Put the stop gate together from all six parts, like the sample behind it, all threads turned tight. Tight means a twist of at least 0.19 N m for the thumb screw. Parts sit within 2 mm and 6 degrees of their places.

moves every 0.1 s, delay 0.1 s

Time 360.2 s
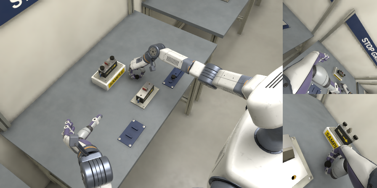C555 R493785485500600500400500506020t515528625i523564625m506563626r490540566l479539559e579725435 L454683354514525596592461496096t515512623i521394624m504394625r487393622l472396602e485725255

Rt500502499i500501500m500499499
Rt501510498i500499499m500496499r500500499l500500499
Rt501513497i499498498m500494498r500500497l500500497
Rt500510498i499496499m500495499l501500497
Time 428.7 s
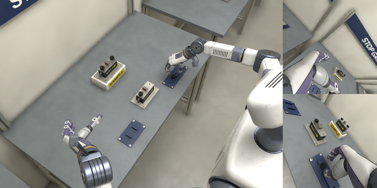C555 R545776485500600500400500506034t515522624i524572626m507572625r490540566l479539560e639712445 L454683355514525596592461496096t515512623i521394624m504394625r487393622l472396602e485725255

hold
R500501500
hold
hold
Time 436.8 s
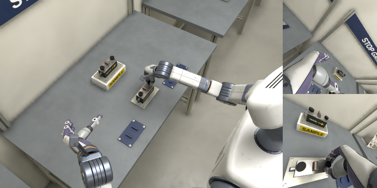C555 R511773465499600499467500594017t514529624i524561626m506562625r490543556l478542551e599744422 L454683354514525596592461496096t515512623i521394624m504394625r487393622l472396602e484725255

R501501500500557498500e444492481
R500501499500557498500t504516495e445483488
R500501499500553498500
R500501500500548499500
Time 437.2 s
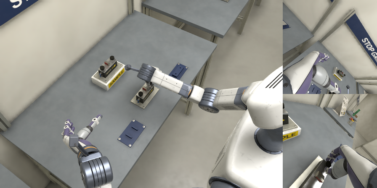C555 R511773466499600500545500589017t514529624i524561626m506562625r490543556l478542551e577742414 L454683354514525596592461496096t515512623i521394624m504394625r487393622l472396602e485725255

R500501501500543499500t504518495i498490497m500494498e451475481
R500501500500537499500t504519495e454474479
R500501499499529499500t505520494e464474486
R500502499499516500500t505518495
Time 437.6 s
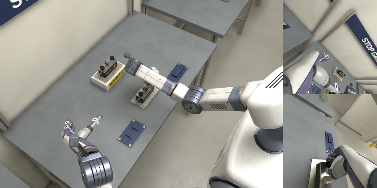C555 R511773466500600501589500545017t513529624i524560626m506562625r490543556l478542551e557732408 L454683354514525596592461496096t515512623i521394624m504394625r487393622l472396602e485725255

R500502499500506500500t505516495i499491497
Rt504515496m500495498
Rt504514496i498492497
Rt503513496m499496498
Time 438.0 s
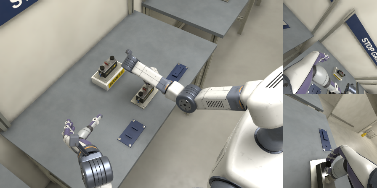C555 R511773465500600500595500531017t514529624i524561626m507562625r490543556l478542551e552727407 L454683354514525596592461496096t515512623i521394624m504394625r487393622l472396602e485725255

R500501500t502507498i499496499m500498499
R500501500499497500500t500499500i501499500m500499500
R500500500500490500500t500498500i501502500m501502500
R500499500500481500500t500496500i500504500m500504500e516518497
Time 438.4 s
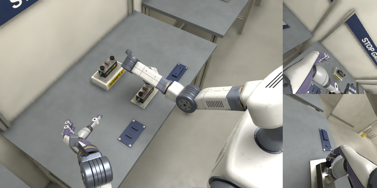C555 R511773465500600500595500532019t514528624i525562626m506562625r490543556l478542551e553728407 L454683354514525596592461496096t515512623i521394624m504394625r487393622l472396602e485725255

R500499500500468500500t500496500i500507500m500506500r500499502l500499501
R500499501500454500500t500498500i499506499r500496503l501498505
R500499500500445500500i499503499r500499505l500499504
R501499500500444500500t501501500i499500500r500499503l501498504e553530504
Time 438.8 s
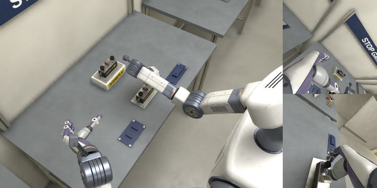C555 R511772466500600500572500569029t514524624i525568626m507568625r490541558l478540552e563738404 L453683354514525596592461496096t515512623i521394624m504394625r487393622l472396602e485725255

R501499500500444501500r500501505l500499504e557522515
R500500500500443501500l501499504
R500500500499442500500r500501503l500501503e556506524
R500500500499442500500r500500502l500500502
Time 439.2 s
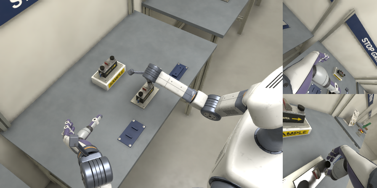C555 R511772465501600500499500600028t515525624i524568625m507568625r490541563l479539558e585748409 L454683354514525596592461496096t515512623i521394624m504394625r487393622l472396602e485725255

R500499501499443501500l500500501
R500499501499443502500
R499499501499443502500r500499501
R500500501499444501500
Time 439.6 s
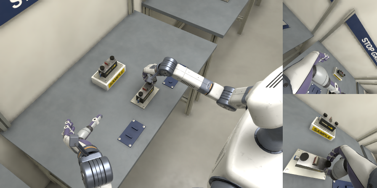C555 R511772465501600500425501566028t515525624i524568626m507568625r490541565l478539560e604745421 L454683354514525596592461496096t515512623i521394624m504394625r487393622l472396602e485725255

R500499502499444501500
R500498503499443501500
R499499502498443501500e473477521
R499500502498443501500
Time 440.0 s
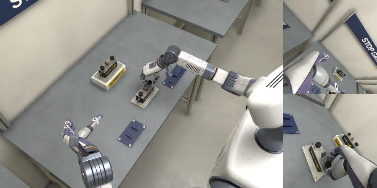C555 R511773465501600501401502489028t515525624i524568626m507568625r490540566l478539560e607734434 L454683354514525596592461496096t515512623i521394624m504394625r487393622l472396602e485725255

R498500500498449501500
R499499501499460501500
R500500500499475500500
R500500500500489500500
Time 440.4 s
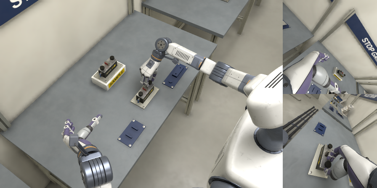C555 R511773465500600500432500427028t515525624i524568626m507568625r490540566l478539560e591725440 L454683354514525596592461496096t515512623i521394624m504394625r487393622l472396602e484725255

hold
hold
hold
hold
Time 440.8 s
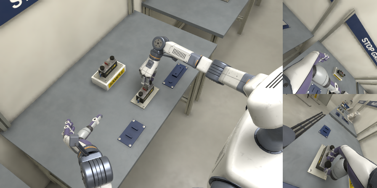C555 R511773465500600500439500420028t515525624i524568626m507568625r490540566l478539560e588723440 L454683354514525596592461496096t515512623i521394624m504394625r487393622l472396602e484725255

hold
R500500500500504500500t500504500i500495500m500495500
R501500500500509500500
R501500501500518500500t500504500i500494500m500495500
R500500500500530500500i500498500m500499500
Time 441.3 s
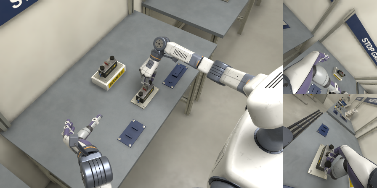C555 R511773465500600500432500426022t515528624i524564626m507564625r490540566l478539560e590725440 L454683354514525596592461496096t515512623i521394624m504394625r487393622l472396602e484725255

R500500500500542500500t501515495i499493497m499494497r500500498l501500498
R501500500500551500500t503528489i498487494m499488494r500500497
R501499500500555500500t504532486i497484494m499486493r500500497l501500497
R500499500500555501500i497484494r500500497l501500497e523521480
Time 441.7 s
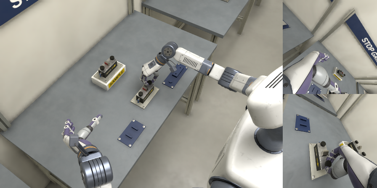C555 R511773465501600500402501480016t514532623i524563625m506563624r490540564l479539558e604732436 L454683354514525596592461496096t515512623i521394624m504394625r487393622l472396602e484725255

R499499500500555501500t505531486i497482493m499484493r500500497
R499499500500556500500r500500497l500500498
R499499500500557500500t504530488i498482494m500485494r500500497l500500498
R499499501501557500500t504527488i498484494m501487494l500500498
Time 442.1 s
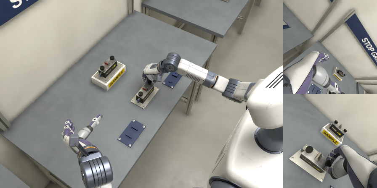C555 R511773465500600499417500556015t515532623i524562625m505562624r490540560l479539555e609741427 L454683354514525596592461496096t515512623i521394624m504394625r487393622l472396602e485725255

R499499501500556499500t503525490i497486495m501489495r500501497l500501498
R499499500500556499500t503522492i497489496m500491496l500501498
R499500500500556499500t502519494i497490497m499492497
R500500500500557498500t502518494i498491497m499493497r499501499l500501499e449489489
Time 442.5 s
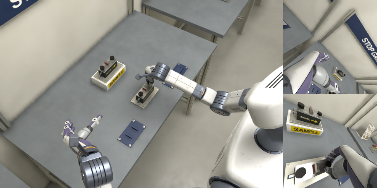C555 R511773465499600500484500599016t515531624i524562625m507562624r491541557l479540552e594748414 L454683354514525596592461496096t515512623i521394624m504394625r487393622l472396602e485725255

R500500500500556498500t502517495m499494498
R500500501500556498500t502516495i499491497r499501499l500501499
R500500500499556499500t503519494m500493497r500502499l500501499
R500500500499554499500t503522493i498491497
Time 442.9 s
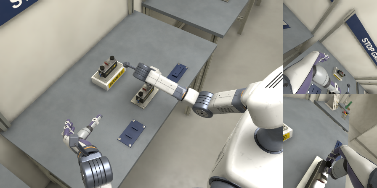C555 R511773465499600500560500580017t514530624i524561625m506561625r490542556l478541551e572742409 L454683354514525596592461496096t515512623i521394624m504394625r487393622l472396602e485725255

R500500500500545499500i498490497m500492497e455466497
R500500500500533499500t504523492e465471495
R500500499499518499500m500492496
Rt505522492
